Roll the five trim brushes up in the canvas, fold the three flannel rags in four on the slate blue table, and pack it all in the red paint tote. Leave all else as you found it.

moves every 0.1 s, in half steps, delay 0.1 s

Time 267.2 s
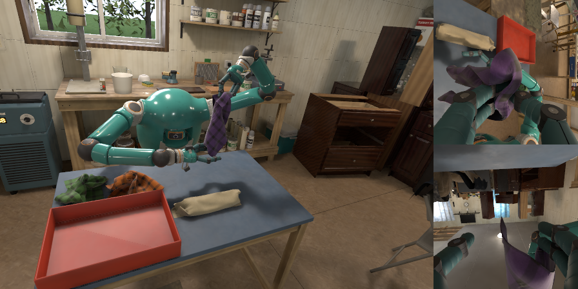C528 R510634484590504544456500590084t500449646i512550647m488551647e383634465 L514571498454571446431434471000t500509646i512496648m488496647e578580569

Rt500505500i500495500m500495500
Rt500501500i500495500m500495500
Ri500495500m500495500
Rt500501500i500495500m500495500
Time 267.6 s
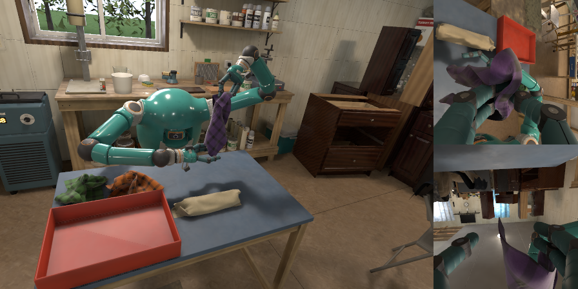C528 R510634484590504544456500590072t500454646i512543647m488543647e383634465 L514571498454571446431434471000t500509646i512496648m488496647e578580569

Rt500502500i500495500m500495500
Rt500504500i500495500m500495500
Rt500504500i500495500m500495500
Rt500505500i500495500m500495500
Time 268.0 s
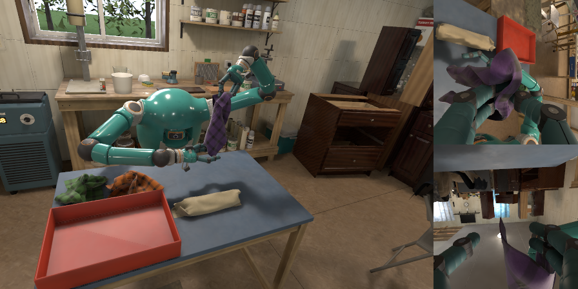C528 R510634484590504544456500590064t500457646i512538647m488539647e383634465 L514571498454571446431434471000t500509646i512496648m488496647e578580569

Rt500505500i500495500m500495500
Rt500505500i500495500m500495500
Rt500505500i500495500m500495500
Rt500505500i500495500m500495500
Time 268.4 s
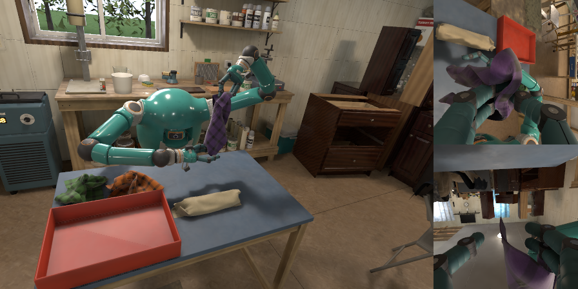C528 R510634484590504544456500590051t500464646i512532647m488532647e383634465 L514571498454571446431434471000t500509646i512496648m488496647e578580569

Rt500505500i500495500m500495500
Rt500505500i500495500m500495500
Rt500506500i500495500m500495500
Rt500506500i500495500m500495500
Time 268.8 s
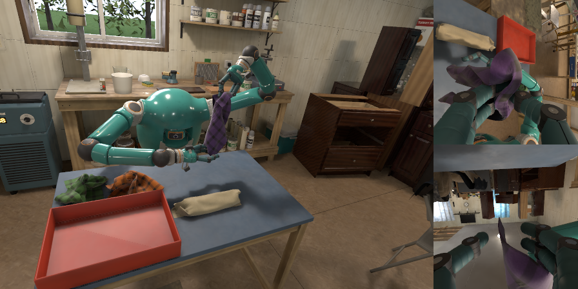C528 R510634484590504544456500590039t500470646i512526647m488526647e383634465 L514571498454571446431434471000t500509646i512496648m488496647e578580569

Rt500506500i500495500m500495500
Rt500506500i500495500m500495500
Rt500506500i500495500m500495500
Rt500506500i500495500m500495500
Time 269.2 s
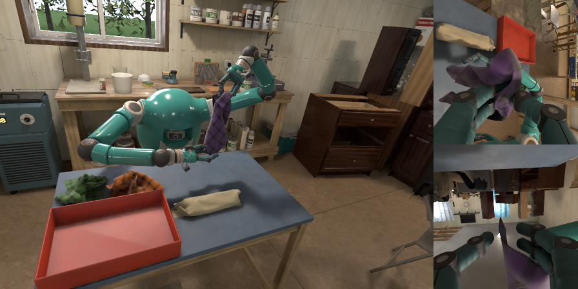C528 R510634484590504544456500590028t500476646i512521647m488521647e383634465 L514571498454571446431434471000t500509646i512496648m488496647e578580569

Rt500506500i500495500m500495500
Rt500506500i500495500m500495500
Rt500506500i500495500m500495500
Rt500506500i500495500m500495500
